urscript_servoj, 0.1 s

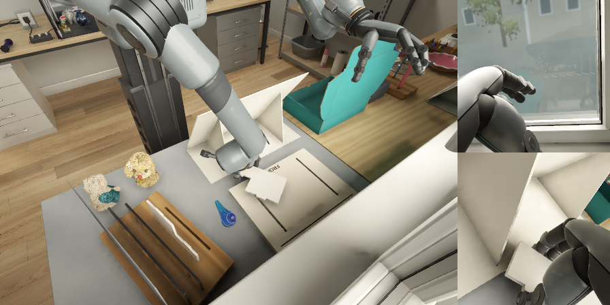R joints 90 8 -139 71 -151 -28 -127, 405 29 24, -2 1 -100, -33 94 1, 33, tips 17 21 122, 26 73 124, 6 69 124, -15 78 121. L joints 8 78 -27 118 0 -22 109, 617 256 393, 52 -48 -71, -86 -24 -46, 96, tips 17 13 122, 29 -106 123, 6 -107 125, -18 -107 121. Torso joints 794. Base. Camera 755 -336 665, -51 45 -73, 66 75 0
servoj([1.5749, 0.1399, -2.4288, 1.2315, -2.6271, -0.4840, -2.2227]) # right
rq_move(166) # right
set_thumb([0.017, 0.021, 0.122]) # right
set_index([0.026, 0.073, 0.124]) # right
set_middle([0.006, 0.069, 0.124]) # right
set_ring([-0.015, 0.078, 0.121]) # right
servoj([0.1454, 1.3578, -0.4680, 2.0634, 0.0047, -0.3864, 1.9053]) # left
rq_move(0) # left
set_thumb([0.017, 0.013, 0.122]) # left
set_index([0.029, -0.106, 0.123]) # left
set_middle([0.006, -0.107, 0.125]) # left
set_ring([-0.018, -0.107, 0.121]) # left
set_torso([0.794])
set_base([0.000, 0.000, 0.0000])

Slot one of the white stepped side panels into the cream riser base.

servoj([1.6405, 0.1797, -2.4172, 1.3077, -2.6089, -0.4851, -2.2211]) # right
rq_move(205) # right
set_thumb([0.019, 0.042, 0.118]) # right
set_index([0.025, 0.055, 0.121]) # right
set_middle([0.006, 0.065, 0.123]) # right
set_ring([-0.016, 0.075, 0.120]) # right
servoj([0.1443, 1.3579, -0.4671, 2.0643, 0.0040, -0.3868, 1.9057]) # left
set_index([0.029, -0.106, 0.124]) # left
set_base([0.000, 0.000, 0.0002])
